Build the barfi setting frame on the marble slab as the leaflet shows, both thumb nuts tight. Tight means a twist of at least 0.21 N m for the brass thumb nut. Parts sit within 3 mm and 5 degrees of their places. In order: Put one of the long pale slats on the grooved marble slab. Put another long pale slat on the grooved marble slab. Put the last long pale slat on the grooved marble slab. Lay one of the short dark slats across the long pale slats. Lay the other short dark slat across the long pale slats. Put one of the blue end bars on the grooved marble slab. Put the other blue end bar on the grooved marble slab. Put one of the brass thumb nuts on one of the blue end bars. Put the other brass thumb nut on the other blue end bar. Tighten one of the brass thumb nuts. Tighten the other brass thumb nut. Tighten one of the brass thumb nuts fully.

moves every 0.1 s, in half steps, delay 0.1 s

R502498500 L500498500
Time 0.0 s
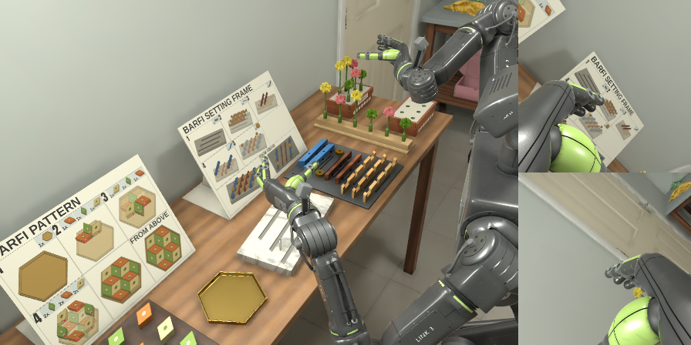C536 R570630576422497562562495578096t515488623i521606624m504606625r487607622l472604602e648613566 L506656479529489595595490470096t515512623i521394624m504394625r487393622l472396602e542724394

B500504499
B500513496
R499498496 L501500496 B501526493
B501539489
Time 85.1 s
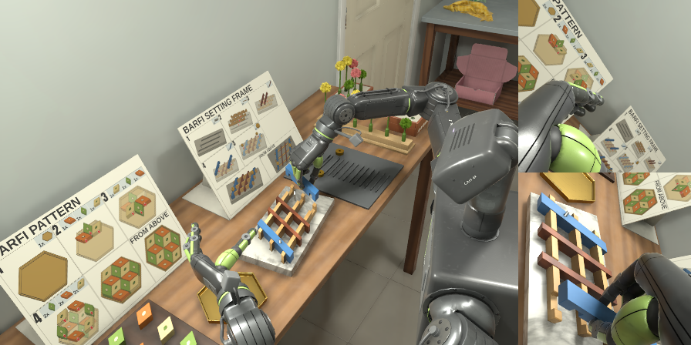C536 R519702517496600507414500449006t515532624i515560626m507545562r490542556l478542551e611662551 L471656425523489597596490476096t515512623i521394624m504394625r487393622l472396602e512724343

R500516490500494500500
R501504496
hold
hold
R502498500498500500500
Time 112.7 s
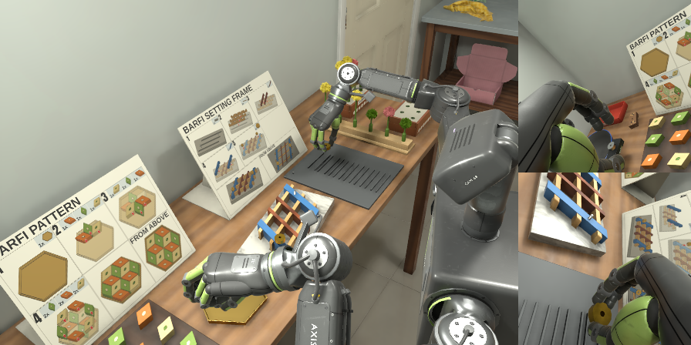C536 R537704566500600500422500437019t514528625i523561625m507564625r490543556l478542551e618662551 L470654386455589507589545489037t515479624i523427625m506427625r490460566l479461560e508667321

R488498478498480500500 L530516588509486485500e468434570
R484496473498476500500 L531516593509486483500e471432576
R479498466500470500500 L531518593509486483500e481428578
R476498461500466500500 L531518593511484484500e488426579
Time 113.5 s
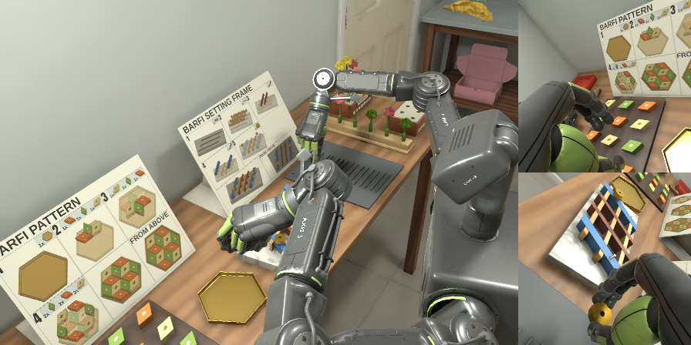C536 R528704553500600500455500411019t514528625i523561625m507564625r490543556l478542551e604653549 L483663427474596512596524513037t515479624i523427625m506427625r490460566l479461560e503637354

R486498473500480500500 L533528591505484485500e529438594
R483496469500474500500 L532532589503484484500e536442597
R478496462500468500500 L528536586500484486500e533462603
R475498457500464500500 L528542586496482487500e523490614
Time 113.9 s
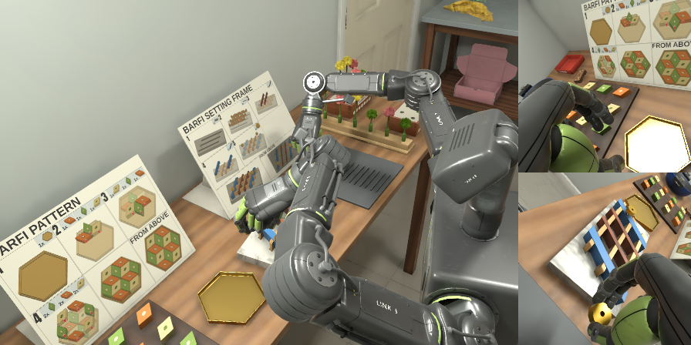C536 R524704547500600500472500404019t514528625i523561625m507564625r490543556l478542551e596650548 L490670447484598511596512526037t515479624i523427625m506427625r490460566l479461560e509625376

R473498457500464500500 L528546586494482487500e514518620
R473496459498464500500 L528548586492484486500e510538617
R475496457498464500500 L529550582492484486500
R475496457500464500500 L526556573494482489500
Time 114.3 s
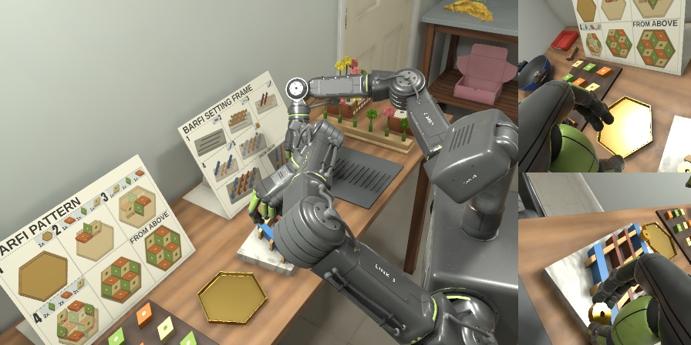C536 R518704537500600499502499400019t514528625i523561625m507564625r490543556l478542551e584648545 L496682469495600503592503539037t515479624i523427625m506427625r490460566l479461560e512632401

R475496457500464500500 L522562563495482491500
R475498457500464500500 L514566537497484493500
R477500457500466500500 L508568514499484496500e493558539
R483510469500476500500 L502558500500486500500e486552522
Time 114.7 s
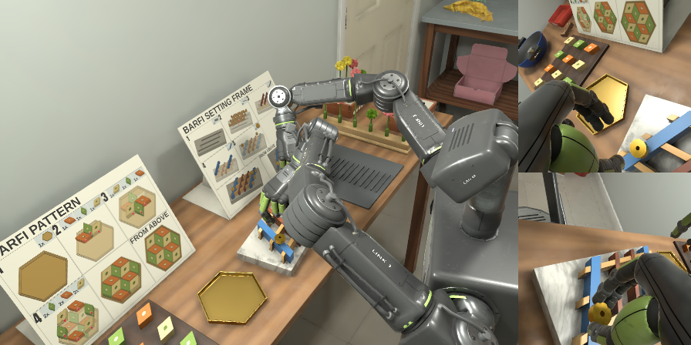C536 R513704530500600499526499403019t514528625i523561625m507564625r490543556l478542551e573647540 L499694478500600500587500550037t515479624i523427625m506427625r490460566l479461560e514643415

R491520482500486500500 L500542498502492500500e492532513
R499516494 L502520498502496500500
hold
R502496498502500502500
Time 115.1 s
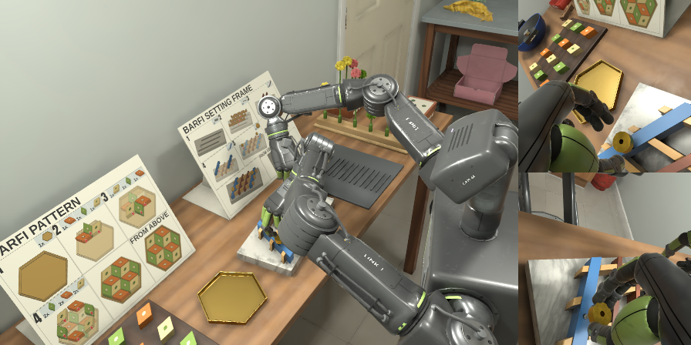C536 R511707527501600499535499406019t514528625i523561625m507564625r490543556l478542551e570648539 L499702478500600500584500555037t515479624i523427625m506427625r490460566l479461560e513647416

L501498496
R500498498500500500500
hold
hold
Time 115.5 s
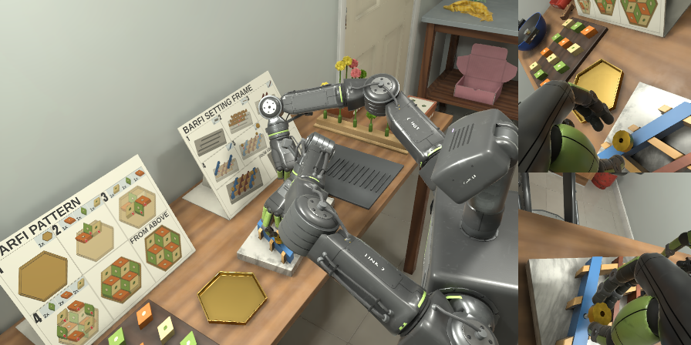C536 R511707527500600499535499406019t514528625i523561625m507564625r490543556l478542551e570648539 L500702478500600500584500555037t515479624i523427625m506427625r490460566l479461560e513647416

R503496496
hold
hold
L499496494
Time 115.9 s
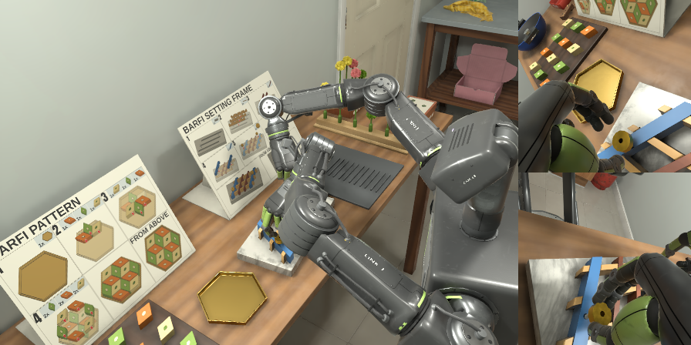C536 R511707527500600499535499406019t514528625i523561625m507564625r490543556l478542551e570648539 L500702478500600500584500555037t515479624i523427625m506427625r490460566l479461560e513647416

hold
L501498496
Rt502514496i500495498m499492496
hold
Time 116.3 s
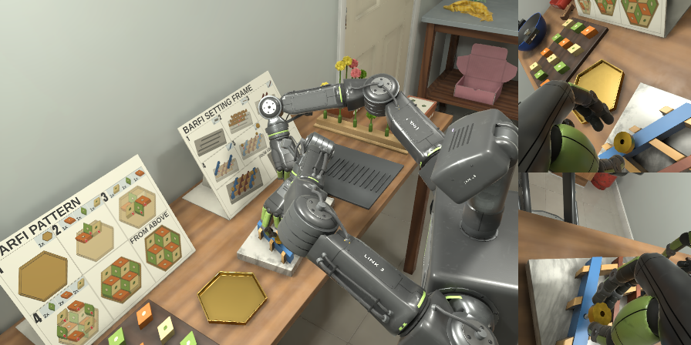C536 R511707527500600499535499406019t514528625i523561625m507564625r490543556l478542551e570648539 L499702478500600500584500555037t515479624i523427625m506427625r490460566l479461560e513647416

R503500496 L500506498
R505506495 L498520500500500502500
R507510495 L498528502e494530511
R505510497 L500528502e490536509
